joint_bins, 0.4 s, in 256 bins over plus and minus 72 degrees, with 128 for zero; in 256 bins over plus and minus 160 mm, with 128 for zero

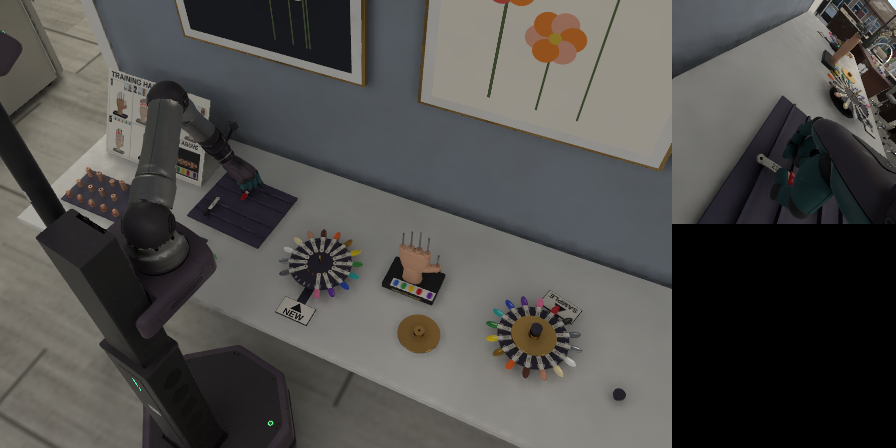R joints -34 77 -1 70 142 -58 -36, 540 182 30, 0 0 -100, 12 -99 0, 6, tips 18 32 107, 18 62 108, 6 43 74, -10 40 66, -21 39 60. Torso joints 814. Base. Camera -384 -880 1501, 50 39 -78, 57 -82 -4

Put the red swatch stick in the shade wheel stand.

129 130 130 126 127 127 129 14 128 128 128 128 128 128 128 128 128 128 128 128 128 128 128 127 128 128 128
